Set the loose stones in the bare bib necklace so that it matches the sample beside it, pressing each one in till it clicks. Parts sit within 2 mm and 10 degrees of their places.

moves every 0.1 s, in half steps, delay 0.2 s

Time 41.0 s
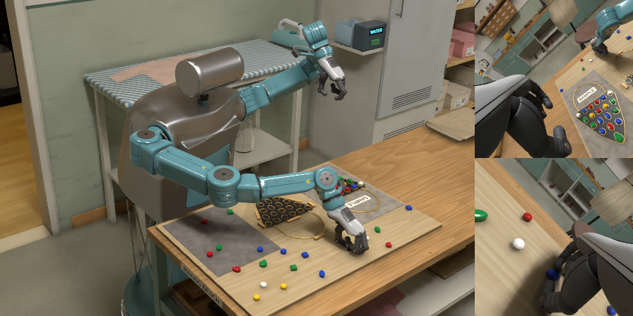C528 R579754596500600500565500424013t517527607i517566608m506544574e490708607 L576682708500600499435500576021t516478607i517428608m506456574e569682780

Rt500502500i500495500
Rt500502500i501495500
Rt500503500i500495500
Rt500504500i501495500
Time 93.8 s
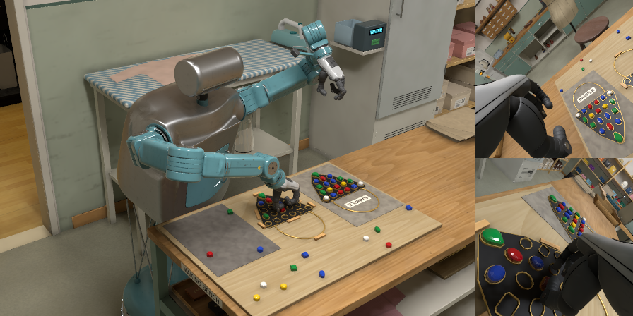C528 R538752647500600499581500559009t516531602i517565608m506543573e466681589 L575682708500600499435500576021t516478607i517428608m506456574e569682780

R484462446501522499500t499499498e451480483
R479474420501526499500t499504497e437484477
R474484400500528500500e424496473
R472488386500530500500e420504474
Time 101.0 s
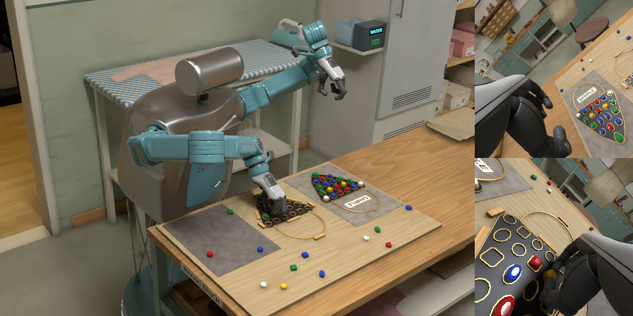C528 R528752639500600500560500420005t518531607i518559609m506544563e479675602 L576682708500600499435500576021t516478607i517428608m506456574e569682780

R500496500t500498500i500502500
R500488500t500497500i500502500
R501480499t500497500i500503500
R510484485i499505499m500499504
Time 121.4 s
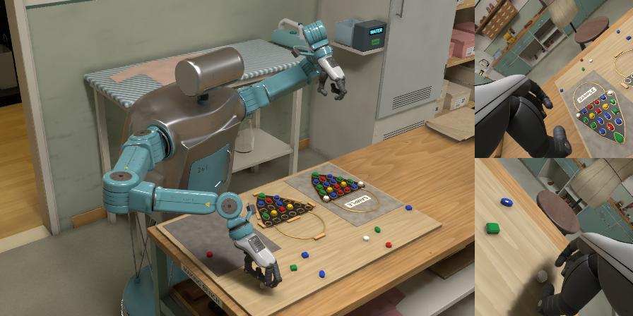C528 R515749553500600500571500430021t517522606i517572607m507544574e425695577 L576682707500600499435500576021t516478607i517428608m506456574e569682780

R504512504t500502500i500497500
R508524506t500504500i500495500
R507526504
R503518503t501503500i501495500
R500510500t500502500i500495500
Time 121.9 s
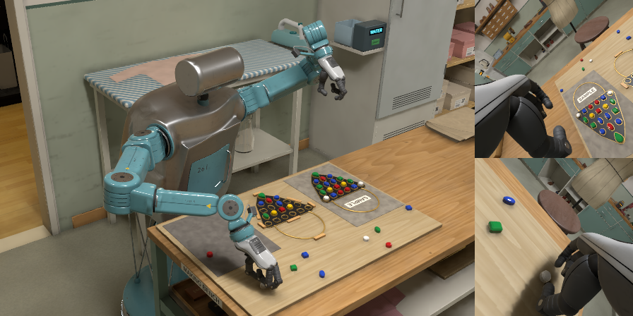C528 R516751554499600500571500430018t517523606i517570607m507544574e426696577 L576682708500600499435500576021t516478607i517428608m506456574e569682780

R500502500t500502500
R500500500t500503500i500495500
Rt501503500i501495500
Rt501504500i501495500
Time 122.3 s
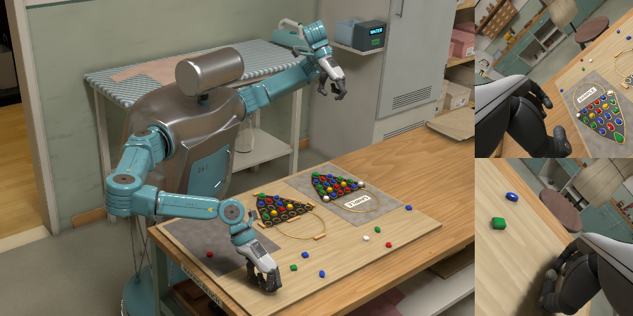C528 R516754554500600500571500429012t517527606i518564608m507544574e426697577 L576682708500600499435500576021t516478607i517428608m506456574e569682780

Rt500504500i500495500
Rt500502500i500498500
Rt500500499i500499499
Rt500502498i501497498m500500497
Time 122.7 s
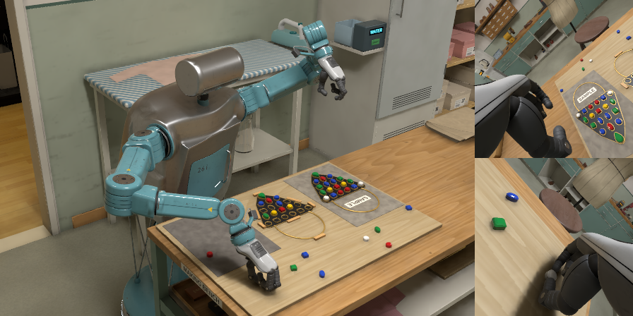C528 R516753554500600500571500429006t518531607i518559608m507544574e426697577 L576682708500600499435500576021t516478607i517428608m506456574e569682780

R500492500t500504498i501495497
R500472500t500504498m500500497
R502462517t500505498i501493497m500500497
R503466547500502500500m500500497
R508476581500506500500m500500497
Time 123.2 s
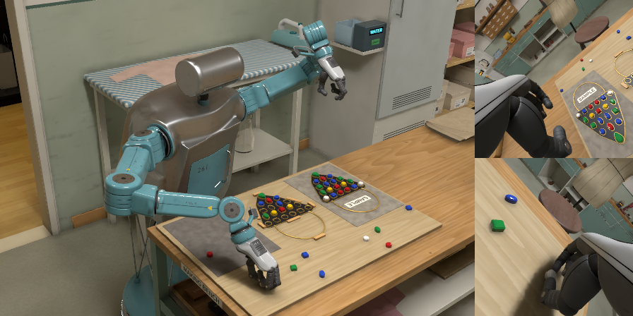C528 R516751554500600500571500429005t518531606i518559608m507544571e426696577 L576682708500600499435500576021t516478607i517428608m506456574e569682780

R510484609500508500500m500500497e520482501
R512494626500510500500e537480501
R512498629500510500500m500500497e556482504
R514500630501510501500e569484506
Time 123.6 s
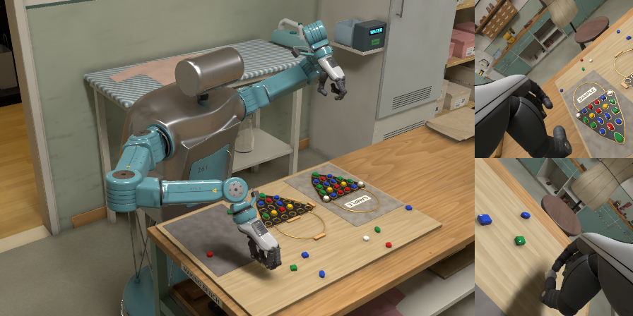C528 R517745570500600500568500427005t518532607i518559608m507544568e428693578 L576682708500600499435500576021t516478607i517428608m506456574e569682780

R512500629501510501500m500500497e583484512
R512502629503510500500e594484521
R512504629501510499500e604482531
R511508619500508500500m500501499
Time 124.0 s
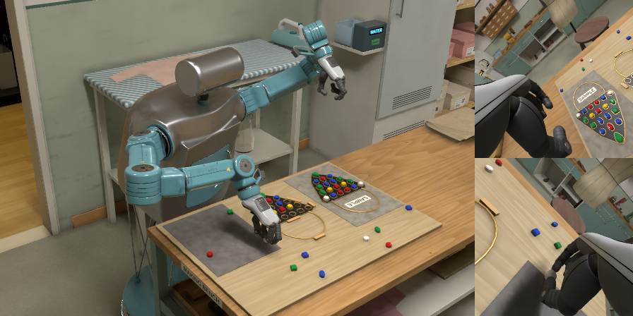C528 R520745597500600499563500422005t518532607i518559608m507544565e442690579 L576682708500600499435500576021t516478607i517428608m506456574e569682780

R509514602501508501500
R507520568
R503526530
R500524506
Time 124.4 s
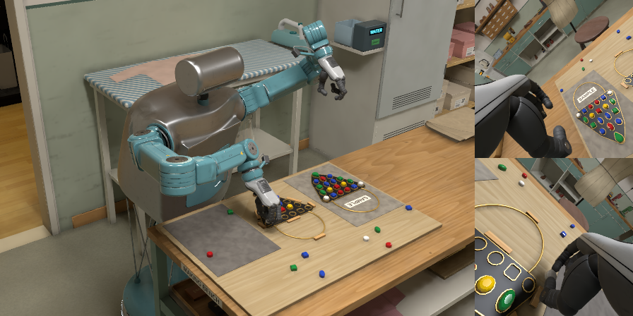C528 R522747622500600499558499418005t518532607i518559608m507545563e463688586 L576682708500600499435500576021t516478607i517428608m506456574e569682780

R499514499
hold
hold
hold
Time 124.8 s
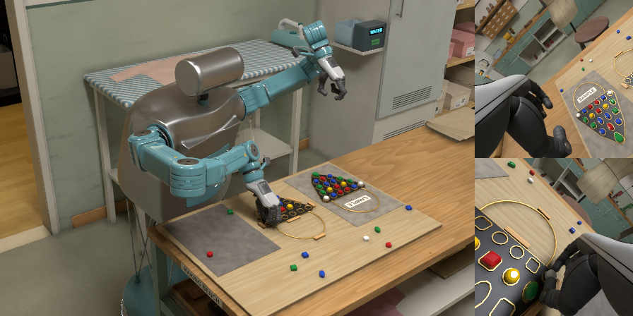C528 R523751626500600500557500418005t518532607i518559608m507545563e467690588 L576682707500600499435500576021t516478607i517428608m506456574e569682780

R500502500
R500504500500498500500
R500508500
R500512500
R500510500
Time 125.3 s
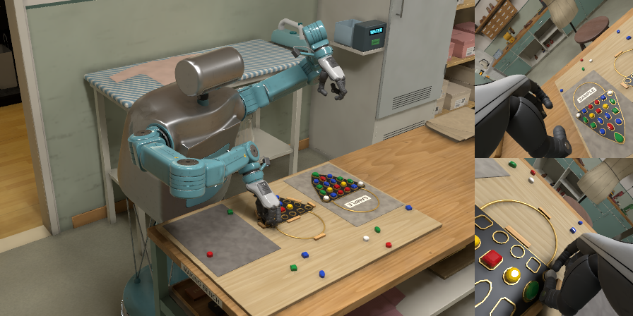C528 R523751626500600500558500418005t518532607i518559608m507545563e467690588 L576682708500600499435500576021t516478607i517428608m506456574e569682780

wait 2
R500504500t500502499i501496498
R500500500t500500501i500499500
R500498500t500499500i500501500
R501496499t500498500i500502500
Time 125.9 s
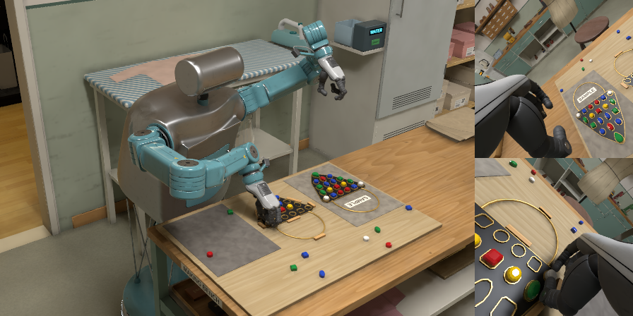C528 R523752626500600500558500418005t518532607i518560608m507545563e467691588 L576682708500600499435500576021t516478607i517428608m506456574e569682780

R500488500t500497500i500503500
R503480497t500497500i500503500
R510486485t500499500i499503500m500499505
R519500474m500499506e490494496
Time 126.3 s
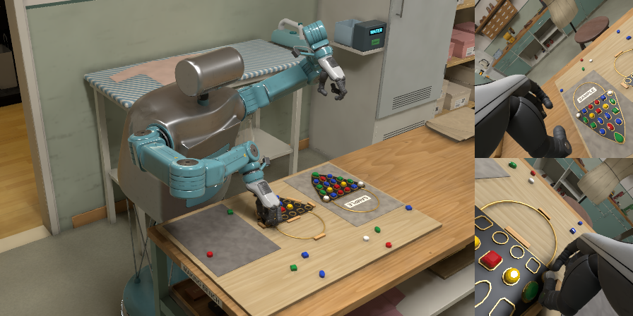C528 R523750626500600500558500418009t518529607i518562608m507545563e467691588 L576682708500600499435500576021t516478607i517428608m506456574e569682780

R515528483i500501499m500500506
R504546502m500500506
R497542508m500500505
R499536501
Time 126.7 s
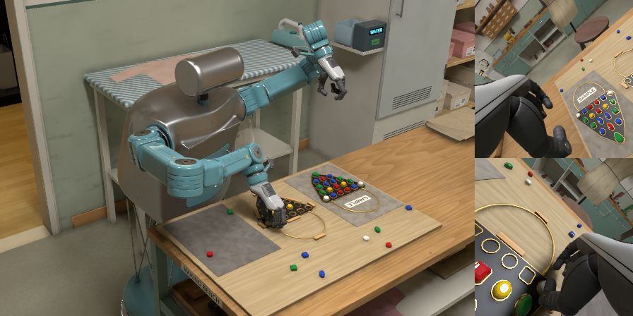C528 R525751623500600500558500418009t516530604i518564608m507544569e465690587 L575682708500600499435501576021t516478607i517428608m506456574e569682780

Rt503495507
Rt504494508
Rt505493509
R500514494t504488508i499506500
R500484492t505483510i499508500m499500501
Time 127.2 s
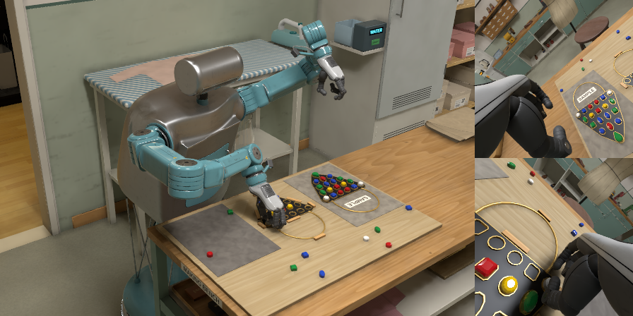C528 R525752624501600500558500418006t515533600i518564608m507544573e466691587 L575682708500600499435501576021t516478607i517428608m506456574e569682780

R502462484499492501500t504482508
R505452476499476499500t502485504
R508456454499462499500t498500498e431480474
R517470425499452499500t497506497e416496470
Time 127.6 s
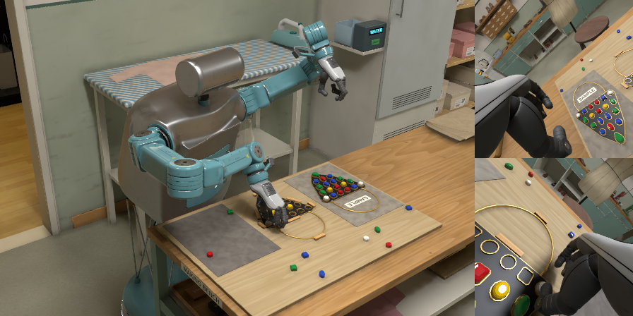C528 R526748622499600501559501420024t519519610i517571608m506544574e464689586 L576682707500600499435500576021t516478607i517428608m506456574e569682780

R524482406500444500500t497508497e412512471
R528490393500440500500e420520477
R528496388500438500500e438522484
R528502385500438500500e461522491
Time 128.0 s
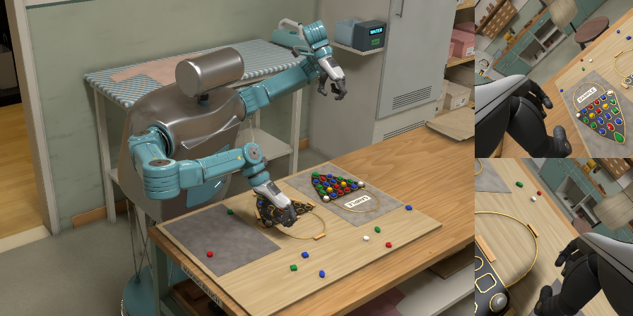C528 R529741608499600500582501443023t517520608i517572608m506544574e448688580 L576682708500600499435500576021t516478607i517428608m506456574e569682780

R527510389500440497500
R525516399499442496500
R520528420497446497500
R516536447499452499500
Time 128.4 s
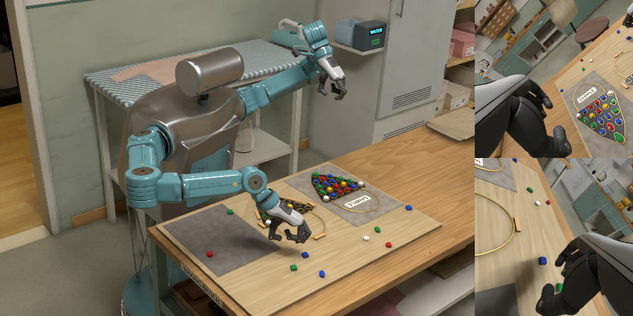C528 R535741584499600501599501484021t516522607i517572608m506544574e439693578 L576682708500600499435501576021t516478607i517428608m506456574e569682780

R508534473497466500500
R503518489497484500500
hold
hold
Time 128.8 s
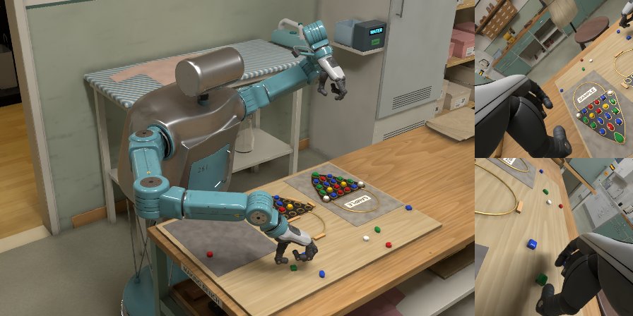C528 R538748572500600501599500517021t516522607i517572608m506544574e445700579 L576682707500600499435500576021t516478607i517428608m506456574e569682780

hold
R497514503t500502499i500495500
R496526507500498500500
R497526506i500495500
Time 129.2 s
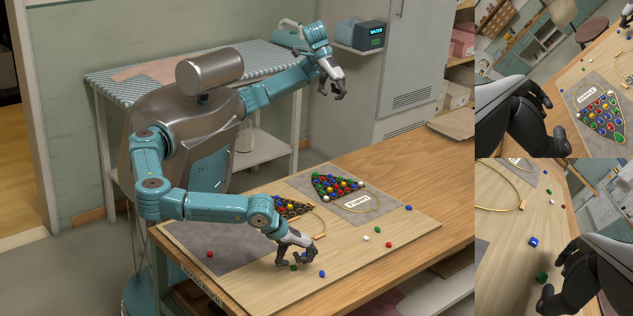C528 R538749572500600500598500519021t516522607i517572608m506544574e445700579 L576682708500600499435500576021t516478607i517428608m506456574e569682780

R500518503500498500500t501503500i501495500
R501508501500498500500i501495500
R501504501t501503500i501495500
Rt500503500i500495500
